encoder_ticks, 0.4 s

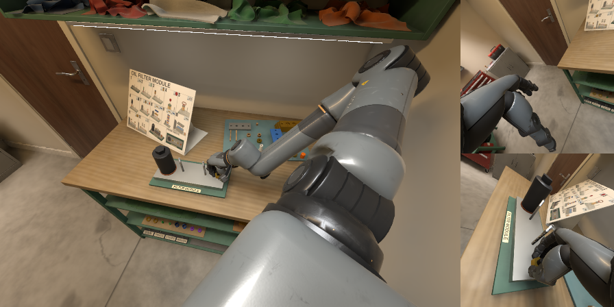R joints 20 106 -73 134 -3 -31 101, 405 -321 49, 0 1 -100, 100 2 0, 15, tips 19 31 122, 25 62 123, 6 65 123, -13 41 60. L joints 20 47 -7 128 39 -97 36, 540 273 255, 0 0 -100, -100 0 0, 96, tips 17 13 122, 29 -106 123, 6 -107 125, -18 -107 121. Torso joints 730. Base. Head -48 48. Camera 101 -58 623, 45 -50 -74, -74 -67 0
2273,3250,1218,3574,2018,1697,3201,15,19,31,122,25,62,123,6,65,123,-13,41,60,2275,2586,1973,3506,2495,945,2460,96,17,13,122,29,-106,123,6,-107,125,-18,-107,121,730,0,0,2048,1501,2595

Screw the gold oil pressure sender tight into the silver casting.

2330,3159,1192,3619,2136,1379,3358,0,22,68,105,24,48,118,6,47,116,-13,43,57,2278,2586,1968,3502,2493,946,2460,96,17,13,122,29,-106,123,6,-107,125,-18,-107,121,731,0,0,2048,1502,2595
